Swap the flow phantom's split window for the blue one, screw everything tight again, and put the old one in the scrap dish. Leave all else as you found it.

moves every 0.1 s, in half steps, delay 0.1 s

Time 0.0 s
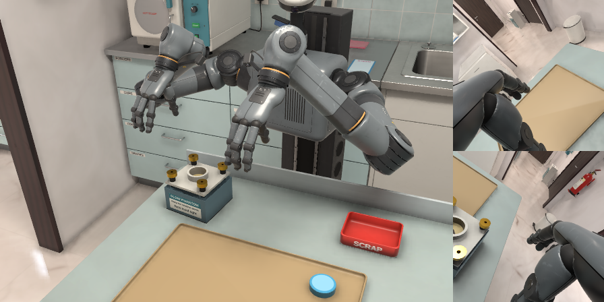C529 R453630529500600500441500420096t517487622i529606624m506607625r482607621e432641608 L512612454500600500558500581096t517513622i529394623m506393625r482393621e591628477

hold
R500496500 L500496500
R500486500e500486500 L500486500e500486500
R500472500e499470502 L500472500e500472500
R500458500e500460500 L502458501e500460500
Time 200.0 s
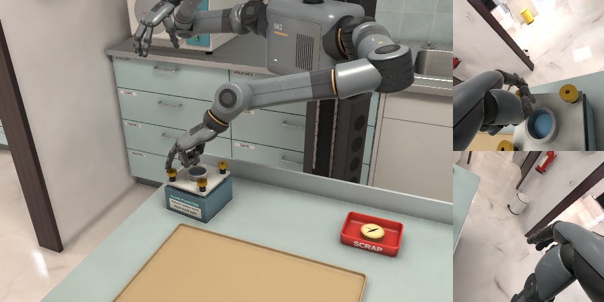C529 R447597587500600500422500438096t517487622i529606623m506607625r482607621e460599677 L478648495500600500600500509000t535423594i530387619m506460565r487463559e591583488

L520502461i500505502e514488501
L501502449
L478502457i500501500
L461500478i500499500
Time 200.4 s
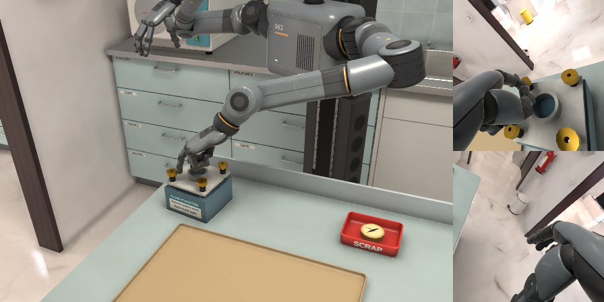C529 R448596587500600500422500438096t517487622i529606623m506607625r482607621e459600677 L483648489500600500600500509000t535423594i529393622m506460565r487463559e595581488

L457498505i500497499
L464498525
L484500539i500497499
L504500545
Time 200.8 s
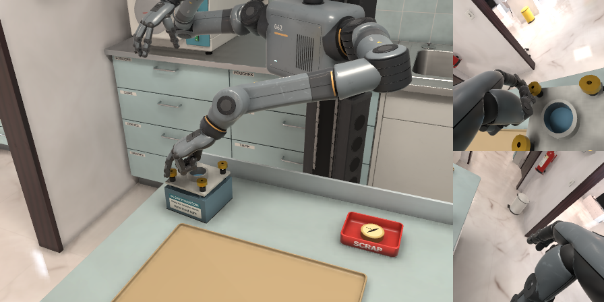C529 R447597586500600500422500438096t517487622i529606623m506607625r482607621e459600677 L475648487500600500600500510000t535423594i529391621m506460565r487463559e588583489

L524500537
L539500522
L544500498i500503501
L537502476i500504501
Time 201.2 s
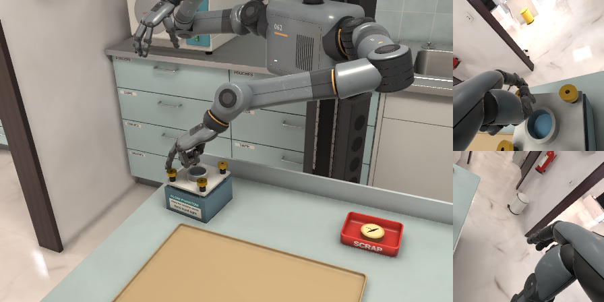C529 R447597587500600500422500438096t517487622i529606623m506607625r482607621e459600677 L478648495500600500600500509000t535423594i530387619m506460565r487463559e591583488

L520502461i500504502e514486501
L499502448i500504502
L476502456
L462502476
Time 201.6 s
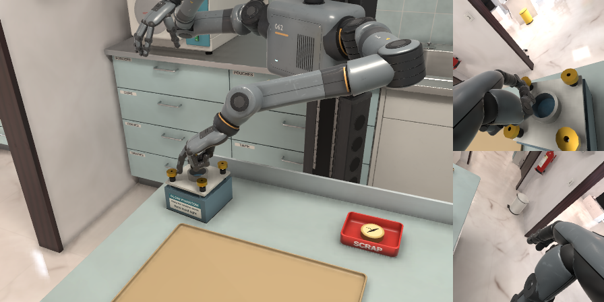C529 R448596587500600500422500438096t517487622i529606623m506607625r482607621e459600677 L483648489500600500600500509000t535423594i529393622m506460565r487463559e595581489

L457498505i500498499
L466496525
L484498539i500498499
L501498546i500498499
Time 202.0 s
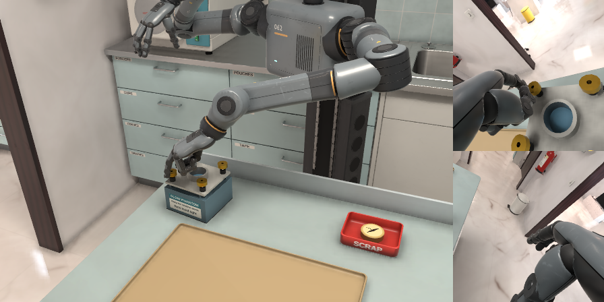C529 R447597586500600500422500438096t517487622i529606623m506607625r482607621e459600677 L475648488500600500599500510000t535423594i529390621m506460565r487463559e587583489

L523498539
L541500523
L542500497i500503501
L537502476
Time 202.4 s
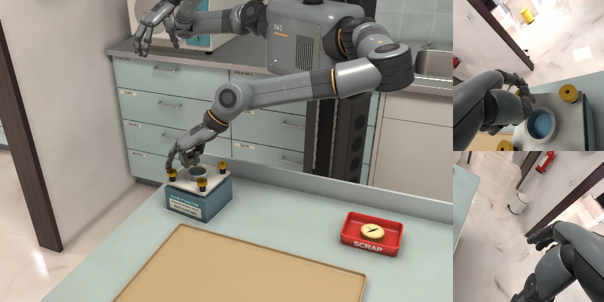C529 R447597587500600500422500438096t517487622i529606623m506607625r482607621e459600677 L478648495500600500600500509000t535423594i530387619m506460565r487463559e591583488

L520502461i500504502
L501502449
L476502456
L462502476e463500500
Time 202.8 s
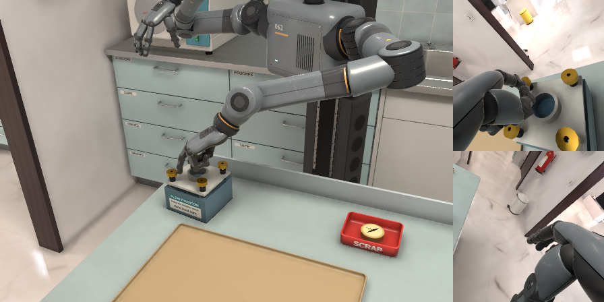C529 R448596587500600500422500438096t517487622i529606623m506607625r482607621e459600677 L483648489500600500600500509000t535423594i529393622m506460565r487463559e595582488

L457500505i500497499
L464498526
L484498539
L505498543i500499499
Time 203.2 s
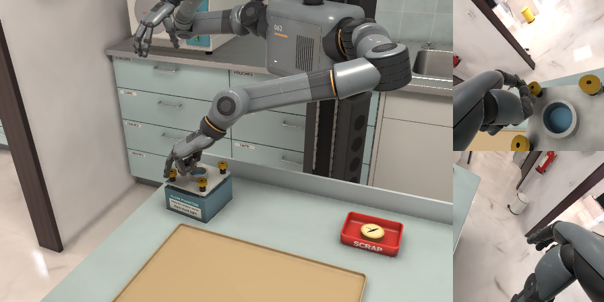C529 R447597586500600500422500438096t517487622i529606623m506607625r482607621e459600677 L475648488500600500600500510000t535423594i529390621m506460565r487463559e587583489

L525500536i500500499
L539500522
L542500497i500502501
L536500475i500502501
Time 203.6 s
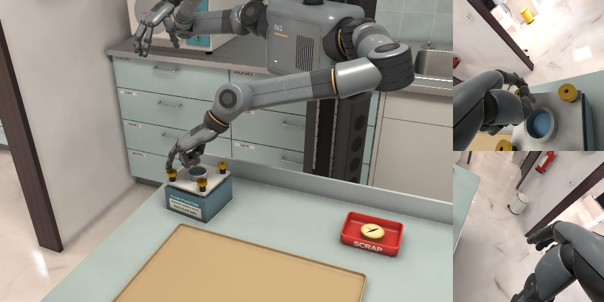C529 R447597587500600500422500438096t517487622i529606623m506607625r482607621e459600677 L478648495500600500600500509000t535423594i530387619m506460565r487463559e591582488

L518502460i500502501
L500502446i500504502
L479502451i500501501
L462502470i500499500
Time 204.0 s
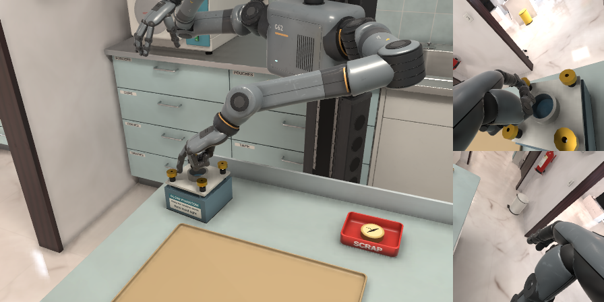C529 R448596587500600500422499438096t517487622i529606623m506607625r482607621e459600677 L483648489500600500600500508000t535423594i529393621m506460565r487463559e595581489

L470500490i500498499
hold
hold
hold
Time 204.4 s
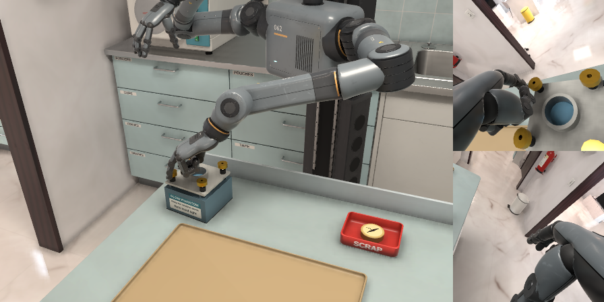C529 R447597586500600500422500438096t517487622i529606623m506607625r482607621e459600677 L478648485500600500600500509000t535423594i529391621m506460565r487463559e590583488

hold
hold
hold
L499500502
